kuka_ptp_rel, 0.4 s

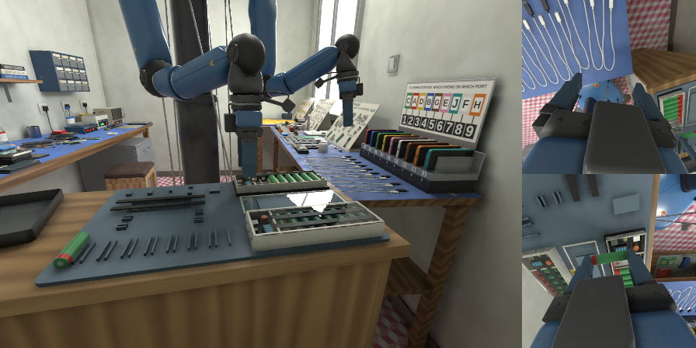R joints -21 10 93 0 -103 130, 471 -65 942, 0 -1 -100, -95 32 0, 64. L joints 26 -6 123 0 -109 15, 379 360 1008, 13 6 -99, 65 -76 4, 94. Torso joints 816. Base. Camera 926 -296 1102, -81 48 -33, 51 86 1

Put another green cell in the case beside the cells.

R: PTP_REL {A1 -7.56, A2 1.61, A3 -4.26, A4 0.08, A5 2.68, A6 7.57}
R: GRIP(49.8)
L: PTP_REL {A1 -0.11, A2 -0.03, A3 0.07, A4 -0.05, A5 -0.02, A6 0.09}
